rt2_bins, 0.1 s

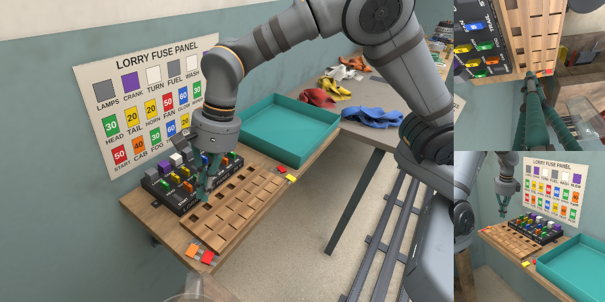R 558 239 101, 0 23 -97, -80 -58 -14, 2. Base. Camera 265 519 542, 50 -62 -61, -76 -65 3

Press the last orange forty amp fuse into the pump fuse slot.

0 122 141 121 116 129 109 253 128 128 128
